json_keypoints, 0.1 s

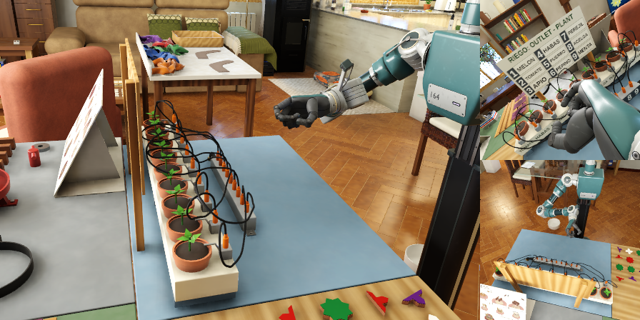R 539 -39 1064, 69 63 -35, 68 -73 4, 17, tips 17 25 106, 17 69 108, 7 44 74, -10 40 66, -21 39 60. Base. Camera 998 841 1414, -32 -85 -42, -94 33 5
{"arm": {"points": [455.4, -114.3, 1106.2, 526.1, -25.4, 1063.5, 551.2, -52.4, 1064.8], "thumb": [17.5, 24.7, 106.1], "index": [16.9, 69.4, 107.9], "middle": [6.5, 43.7, 73.8], "ring": [-9.7, 40.2, 65.9], "little": [-21.4, 39.4, 59.6]}, "base": [0.0, 0.0, 0.000]}

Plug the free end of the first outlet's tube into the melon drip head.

{"done": true}
